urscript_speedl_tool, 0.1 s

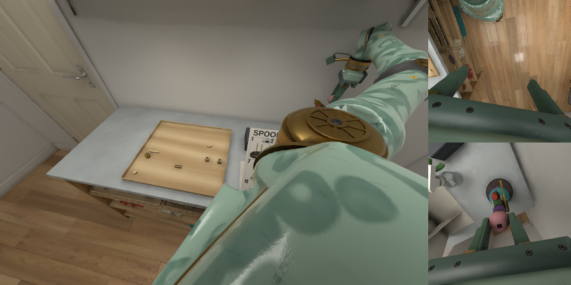R 517 329 555, 0 100 0, 45 0 89, 34. L -397 226 -123, 0 100 0, -57 0 -82, 110. Base. Head -55 48. Camera 602, 0 74 67, 100 0 0

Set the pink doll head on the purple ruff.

speedl(in_tool([0.000, 0.000, 0.000, 0.00, 0.00, 0.00]), a=5) # right
rq_move(186) # right
speedl(in_tool([0.000, 0.000, 0.000, 0.00, 0.00, 0.00]), a=5) # left
rq_move(0) # left
set_base([0.000, 0.000, 0.00])
set_head([0.00, 0.00])
